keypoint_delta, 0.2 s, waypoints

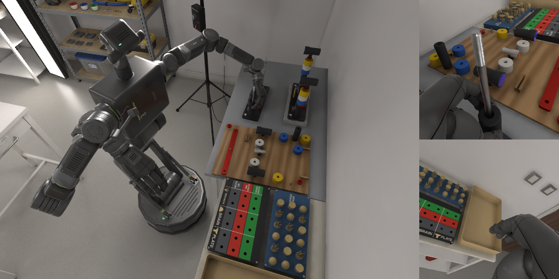R -217 676 382, 0 100 -1, 84 0 -54, 96, tips 15 -12 123, 21 106 124, 4 106 125, -13 107 122, -28 104 102. L 196 1021 1034, -42 86 -30, -58 1 82, 22, tips 15 -29 124, 24 -64 125, 6 -67 125, -10 -43 56, -22 -42 51. Base. Camera 1126, -4 79 61, 100 5 0

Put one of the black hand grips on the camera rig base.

R500500500 L500514499509500489492500513t501476492i499509497m499515494r500500500l500500500 B500500500
